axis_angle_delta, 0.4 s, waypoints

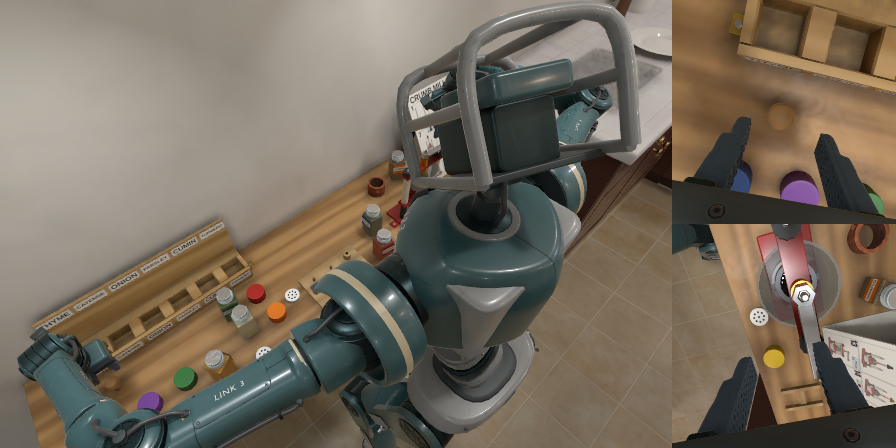R 341 -351 273, 0 0 -100, 100 -1 0, 48. L 435 624 98, 25 0 -97, 1 -100 0, 55. Base. Camera -130 390 905, 52 -39 -76, -64 -77 -4

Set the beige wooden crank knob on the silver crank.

right position: 0.0 0.0 0.0
left position: 1.1 0.2 -5.8; rotation: 0.48 -0.52 0.71 0.7
base: 0.0 0.0 0.0
